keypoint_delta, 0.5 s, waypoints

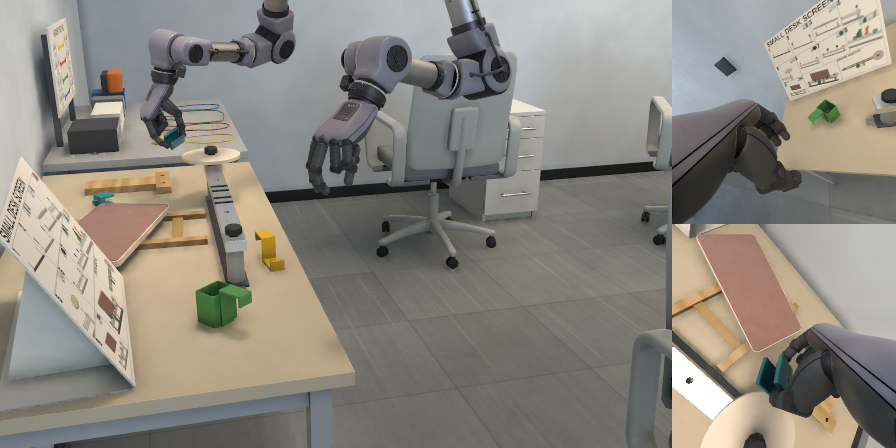R -408 399 1745, 38 90 20, -83 43 -35, 20, tips 14 21 124, 22 69 125, 5 44 63, -12 42 56, -28 40 52. L -5 344 1169, 0 100 0, 72 0 69, 47, tips 15 -16 125, 23 -77 126, 5 -78 126, -11 -40 66, -27 -38 59. Base. Camera 1336, 0 34 94, 100 1 0

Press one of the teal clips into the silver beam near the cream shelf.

R520513482532478480578465470t507535487i497467485m500500500r500499501l500499501 L499500500498500497504500503t500500500i500500500m500499500r500500500l500500500 B500500500
